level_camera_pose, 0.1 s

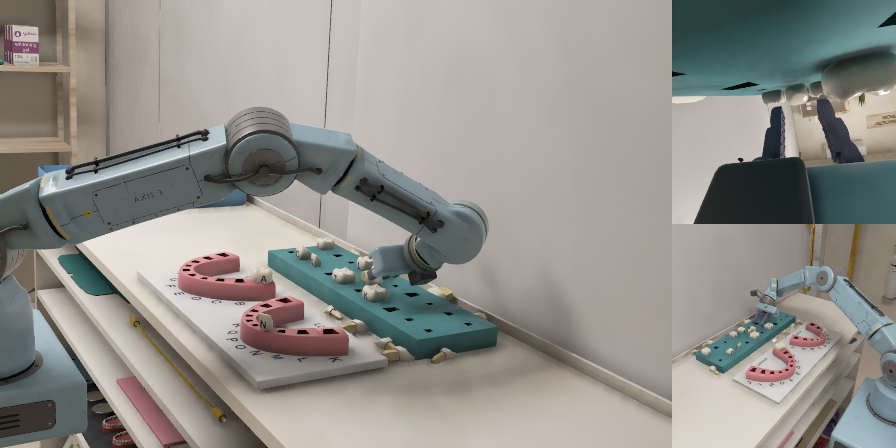R 120 406 1369, -41 56 72, -87 0 -49, 33. Base. Camera 471, 1 23 97, 100 -6 0
R530601592459556572413500451033 B500500500

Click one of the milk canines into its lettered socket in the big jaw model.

R529602593459555573413500451033
